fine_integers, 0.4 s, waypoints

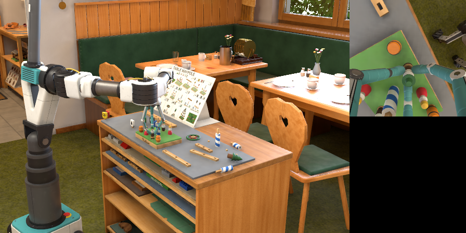R 446 -334 835, 0 1 -100, -34 94 1, 13, tips 0 -12 199, 12 7 199, -11 7 199. Base. Camera -986 -1862 1628, 68 66 -32, 69 -72 0
44587,-33356,83502,-5420,30937,92,1329,0,-1178,19902,1207,696,19910,-1136,715,19912,0,0,0

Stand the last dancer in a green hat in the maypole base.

44634,-33422,82632,-5408,30887,179,55,0,-200,19584,-105,-58,19379,174,-48,19379,-6,5,-2
